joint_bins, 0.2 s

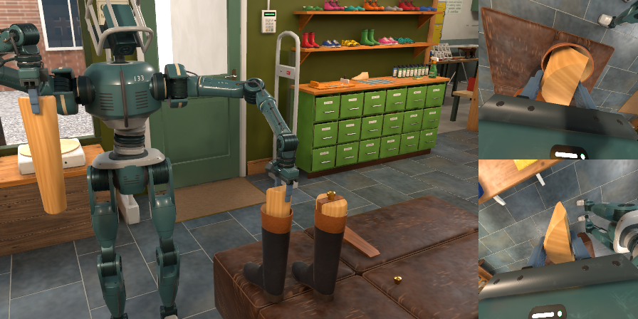R joints 129 53 -99 101 119 -108 -40, 399 -259 1294, -2 0 -100, -100 -1 2, 43. L joints 90 64 -122 65 106 -65 -82, 453 529 920, -6 -2 -100, -98 -19 6, 57. Torso joints 503. Base. Camera 1721 -36 1557, -90 28 -34, 30 95 0

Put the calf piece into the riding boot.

128 128 128 128 128 128 128 77 112 120 131 116 133 138 123 109 128 128 128 128
